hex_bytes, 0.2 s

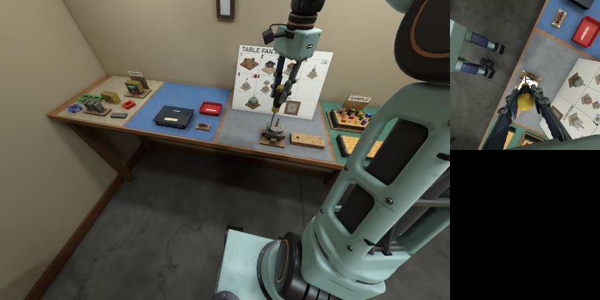R 185 286 475, 0 100 -1, -47 1 88, 31. Base. Camera 523, 0 78 63, 100 0 0

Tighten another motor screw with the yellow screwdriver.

80080080080D7F32DCFFF800800800
